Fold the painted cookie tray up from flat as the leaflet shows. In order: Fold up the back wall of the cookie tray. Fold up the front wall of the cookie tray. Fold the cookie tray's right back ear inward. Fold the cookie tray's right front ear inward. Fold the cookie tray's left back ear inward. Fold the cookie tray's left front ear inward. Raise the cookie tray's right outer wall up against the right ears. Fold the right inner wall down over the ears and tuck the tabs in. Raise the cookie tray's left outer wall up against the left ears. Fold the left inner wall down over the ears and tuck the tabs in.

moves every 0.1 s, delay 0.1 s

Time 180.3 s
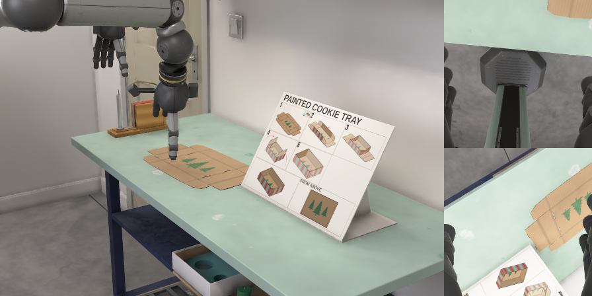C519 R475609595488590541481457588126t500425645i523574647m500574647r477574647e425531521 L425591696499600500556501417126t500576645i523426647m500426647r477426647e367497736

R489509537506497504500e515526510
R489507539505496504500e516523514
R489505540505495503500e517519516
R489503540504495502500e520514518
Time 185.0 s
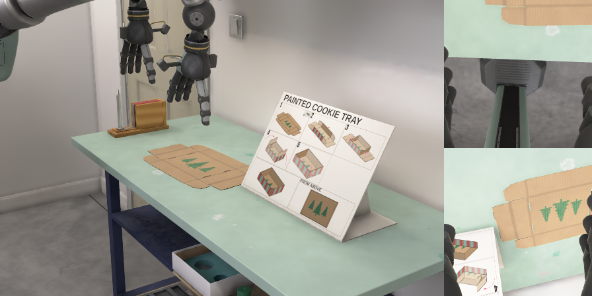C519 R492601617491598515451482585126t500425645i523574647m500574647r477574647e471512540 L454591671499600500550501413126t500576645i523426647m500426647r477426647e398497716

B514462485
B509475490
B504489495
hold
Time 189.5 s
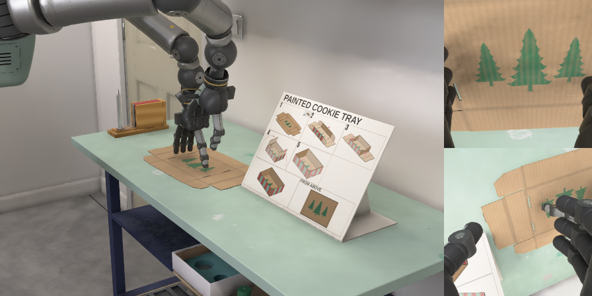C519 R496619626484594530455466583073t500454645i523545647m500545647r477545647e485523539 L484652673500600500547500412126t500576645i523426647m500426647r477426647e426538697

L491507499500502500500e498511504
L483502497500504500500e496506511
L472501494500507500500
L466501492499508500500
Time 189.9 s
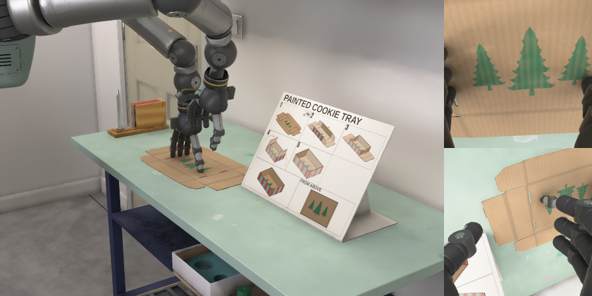C519 R496619626484594530455466583073t500454645i523545647m500545647r477545647e485523539 L478654672500600501541501409126t500576645i523426646m500426646r477426646e424539701

L469501493499507500500
L477499495499506500500
L487492497
L495482499
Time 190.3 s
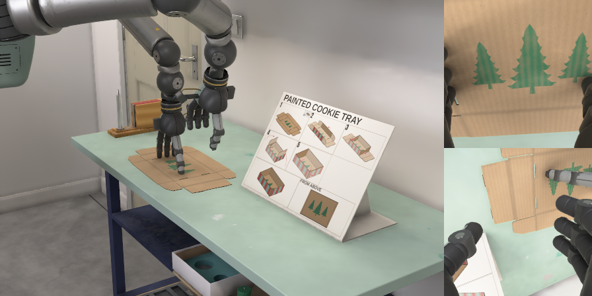C519 R496619626484594530455466583073t500454645i523545647m500545647r477545647e485523539 L469653669500600500534500406126t500576645i523426646m500426646r477426646e421536706

L499471500500500500500
L498468500
L498479500
L499492500
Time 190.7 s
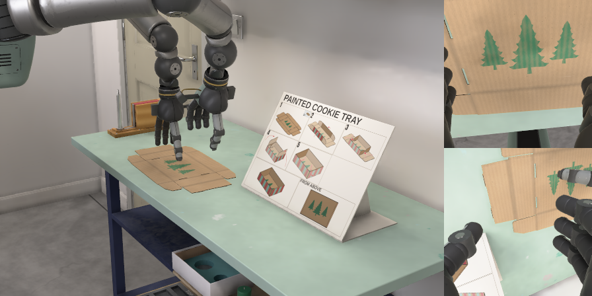C519 R496619626484594530455466583073t500454645i523545647m500545647r477545647e485523539 L469642669500600500534500406126t500576645i523426646m500426646r477426646e420529708

hold
hold
R500502509t500501500i500498500m500498500r500498500 L499500501500488500500t500498500i500502500m500502500r500502500
R500505517501500500500t500504500 L499499501501476501500t500495500i500505500m500505500r500505500
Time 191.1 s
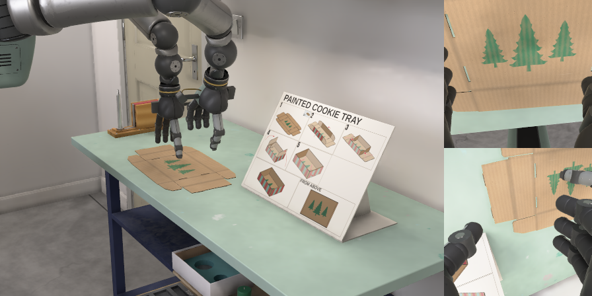C519 R496620627484594530455466583073t500454645i523544646m500544646r477544646e485524540 L469642669500600500540500408126t500575645i523426647m500426647r477426647e420530708

R500507521t500516498i500491500m500491500r500491500 L499500502501471501500t500495500i500505500m500505500r500505500
R501508520501500501500t500502500i500497500m500497500r500497500 L499500503501470501500t500494500i500506500m500506500r500505500
R501507519t500502500i500496500m500496500r500496500 L500500502501471501500t500495500i500505500m500505500r500505500
R500507519501499500500t500504500i500496500m500496500r500496500 L500500502501471501500t500495500i500506500m500506500r500506500
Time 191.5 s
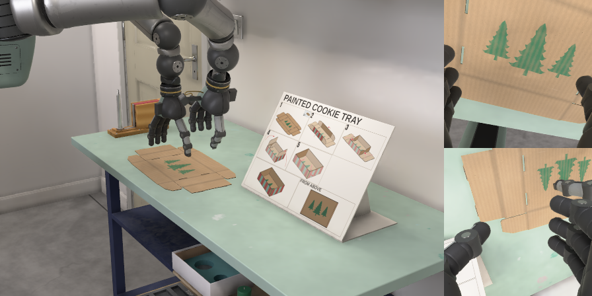C519 R497623636483593531455464582061t500461645i523539647m500539647r477539647e487526548 L469642670498600501575503434117t500569645i523434647m500434647r477433647e420534708

R500506520t500502500i500499500m500499500r500499500e503503523 L500500501501471501500t500494500r500508500
R501506520501500500500t500503500i500496500m500496500r500496500 L500499502501471501500t500491500i500505500m500505500r500505500
R501507519t500505500 L499500502501471502500t500491500i500507500m500507500r500506500
R500508519501500500500t500512498i500493499m500493499r500493499 L500500503500471502500t500492500i500509500m500509500r500505500
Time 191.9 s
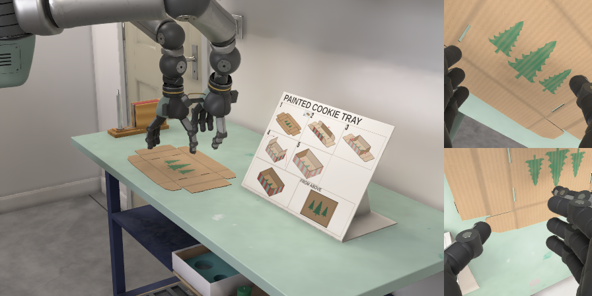C519 R498627644482593532455463581054t500464645i523536647m500536647r477536647e488528556 L470642671495600502596505473102t500560645i523440647m500440647r477441647e420538708

R501507520t500502500i500498500m500498500r500498500 L500500502500471501500t500493500i500511500m500511500r500508500e501506499
R501506519501500500500t500502500i500496500m500496500r500496500 L500500502500471501500t500494500i500510500m500510500r500509500e501499498
R500506519t500504500 L500500502500471502500t500494500i500504500m500504500r500511500
R500507519501499500500t500511497i500494499m500494499r500494499 L500500502500471502500t500494500i500505500m500505500r500510500
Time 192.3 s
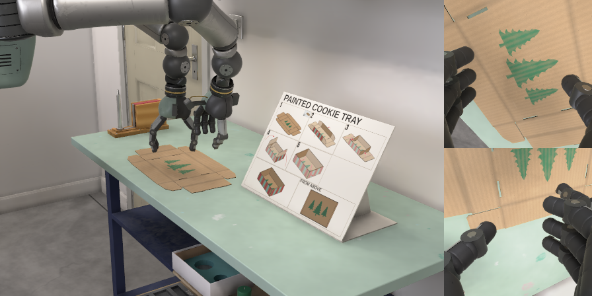C519 R499630653482593533455462581045t500469645i523531646m500531646r477531646e488532564 L470643672492600499598508516084t500553646i523451647m500451647r477451647e420539708

R501507520t500502500i500498500m500498500r500498500 L499500502499471501500t500493500i500505500m500505500r500505500e498505503
R501507519501500500500t500501501i500496500m500496500r500496500 L499501503499471501500t500492500i500506500m500506500r500505500e499499502
R500507519t500501500i500499500m500499500r500499500 L499501502499471501500t500491499i500508500m500508500r500505500
R500507519t500511497i500494499m500494499r500494499 L500501501499471501500t500492499i500509500m500509500r500506500
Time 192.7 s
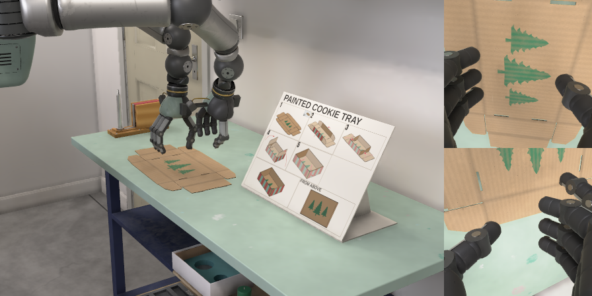C519 R499634661481592534455461580037t500473644i523528646m500528646r477528646e487534573 L470643672492599494582510556071t500546645i523457647m500457647r477458647e419540710

R501506520501500500500t500501501i500499501m500499501r500499501 L500500502499471501500t500492500i500511500m500511500r500508500
R501507519t500501502i500496501m500496501r500496501 L500500503498471501500t500492500i500510500m500510500r500506500
R501507519501499500500t500499502i500497501m500497501r500497501 L499501502498471501500t500490500i500505500m500505500r500507500
R501507519t500502501i500495500m500495500r500495500 L499501502498471501500t500489500i500505500m500505500r500506500
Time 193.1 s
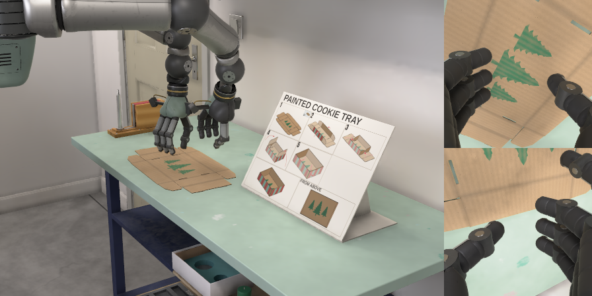C519 R500637670480592535454460579030t500476645i523524647m500524647r477524647e486538582 L471644673494599489550513586051t500537645i523468647m500468647r477465647e416545714

R501507519501500500500t500501500i500497500m500498500r500498500 L499501501498471501500t500488500i500506500m500506500r500508500
R501507519501500501500t500509498i500495499m500495499r500495499 L499500501499471500500t500489500i500507500m500507500r500510500e492507509
R501507519t500502500i500499500m500498500r500498500 L499500501499471500500i500509500m500509500r500511500
R500507519501500500500t500504500i500496500m500495500r500495500 L499501501498471500500t500494500r500511500
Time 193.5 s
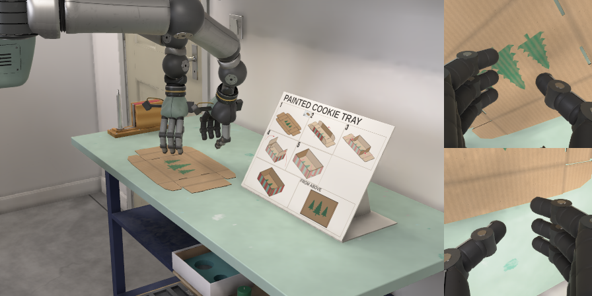C519 R501640679479591535454459579021t500481644i523520646m500520646r477520646e482542592 L471644674499599485509515599033t500525645i523475647m500475647r477475647e412548718

R501506519t500502500i500496500m500496500r500496500 L498501501498471500500t500494500i500506500m500506500r500506500
R501506517501500500500t500503500i500495500m500495500r500495500 L498500501498473500500t500494500i500506500m500506500r500506500
R500504511t500507498i500497499m500497499r500497499 L499499500499483499500t500494500i500506500m500506500r500505500
Rt500515494i500493497m500493497r500493497 Lt500498500i500501500m500501500r500501500
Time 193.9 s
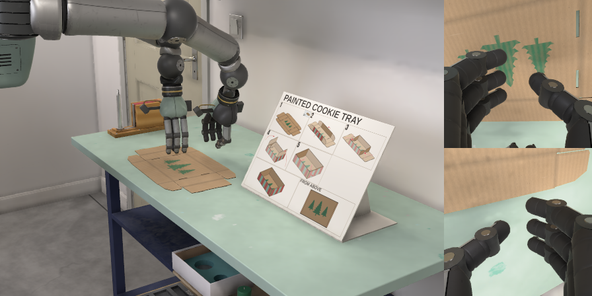C519 R502643686479591536454458578014t500484644i523516646m500515646r477515646e478546600 L471645674505599483473517595019t500519645i523482647m500482647r477483647e408552722

Rt500500501i500499500m500499500r500499500 L500499499500499500500t500492497i500505498m500505498r500505498
Rt500504499i500497500m500497500r500497500 Lt500498500i500502500m500502500r500501500
Rt500493503i500502502m500502502r500502502 L499499499t500495498i500503499m500503499r500503499
Lt500491497i500505499m500505499r500505499
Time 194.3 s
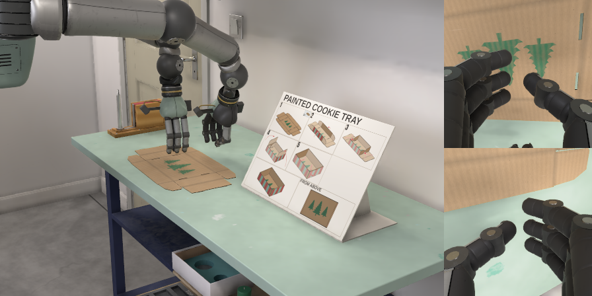C519 R502643686479591537454458578006t500489643i523513646m500513646r477513646e478546600 L471645674505599483472517594012t500515644i523485646m500485646r477486646e408553722

Lt500502501i500500501m500500501r500499500
R499499498 Li500499501m500499501
R499499497 Lr500497501
Lt500503501
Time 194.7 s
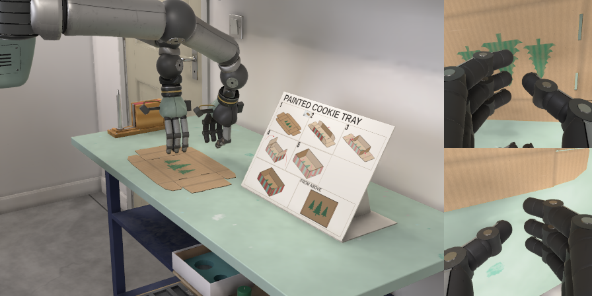C519 R502643686479591537454458578012t500485645i523514647m500514647r477514647e478546600 L471645674505599483472517594012t500515645i523486647m500486647r477486646e408553722

hold
hold
R499509499 L499510498
R500518499 L498521497
R499522499 L498529498
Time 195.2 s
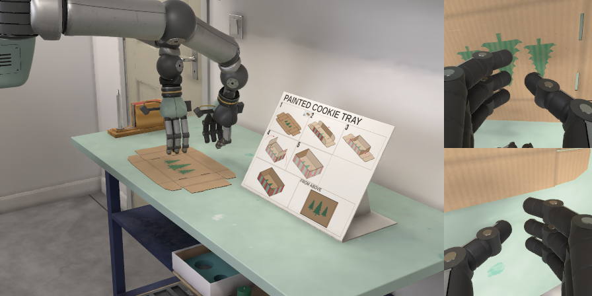C519 R502646686479591537454458578012t500484645i523514647m500514647r477514647e477549601 L471648673505598483472517594013t500516645i523485647m500485647r477485647e408555721

R499518500 L499528500
R498510499 L499517500
L500515497t500505503
Lt500508505
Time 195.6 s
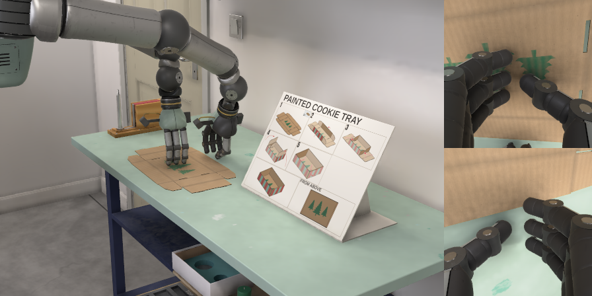C519 R501652686479591537454458578012t500484645i523514647m500514647r477514647e475553603 L471654675505599484472517595007t500510641i523485647m500485647r477485647e408558720

Lt500509506
Lt500510506
R495502496t500498501 L501513496t500512507
R490503494t500497501 L502513496t500513507
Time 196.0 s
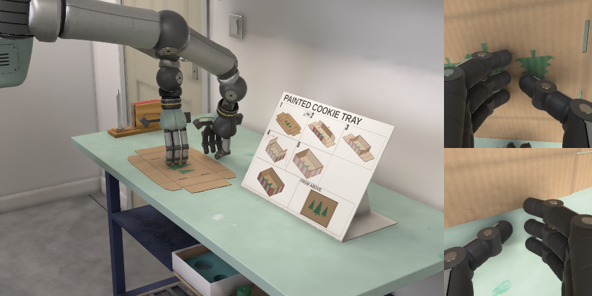C519 R501652686479591537454458578011t500486644i523514647m500514647r477514647e476552602 L471654675505599484472516595007t500510641i523485647m500485647r477485647e409558720

R489502493e507495489 L504513497t500514508
R491501494 L505514497t500516508
R490499496498499505500t500495502 Lt500517508
R489495497495499508500 L502513498t500520509
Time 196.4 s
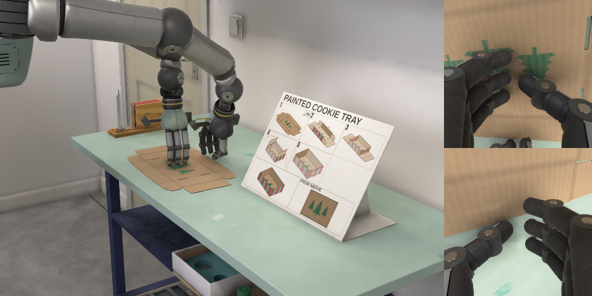C519 R500652684480591537454458578011t500485644i523514647m500514647r477514647e477551600 L472654675504599484472516595006t500509641i523485647m500485647r477485647e409557719

R490493499494500511500 Lt500522509
R490491499494500512500 Lt500524509
R489490494499501511500 Lt500525509
R488488488505501510500 Lt500526509
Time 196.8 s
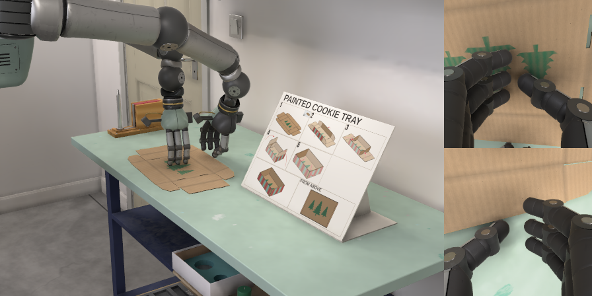C519 R499648684469590532459457581015t500482646i523514647m500514647r477514647e474550606 L472654674504599484472517595006t500509642i523485647m500485647r477485647e409557719

R489489479508502509500t500499500 L501514499t500527509
R493490473508502507500t500498501 Lt500528508
R497492467504501501500 Lt500528508
R497494466499500495500t500494502
